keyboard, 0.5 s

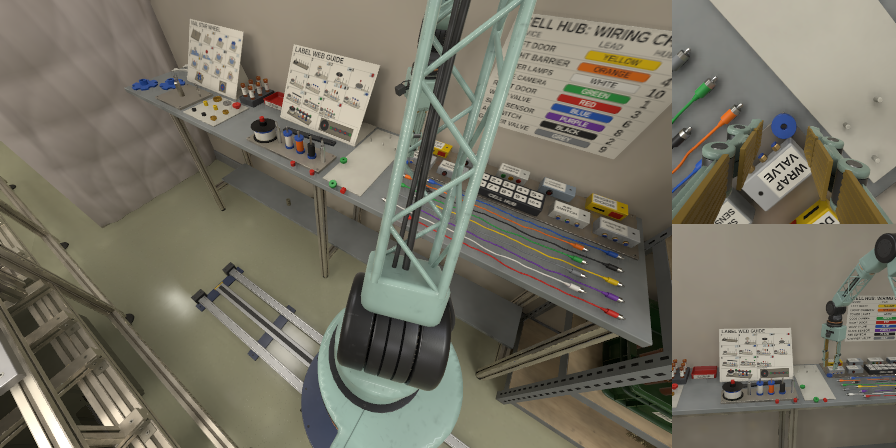R 260 528 799, -1 100 0, -8 0 100, 52. Base. Camera 612, 0 77 63, 100 0 0

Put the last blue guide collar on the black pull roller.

> d1 f35
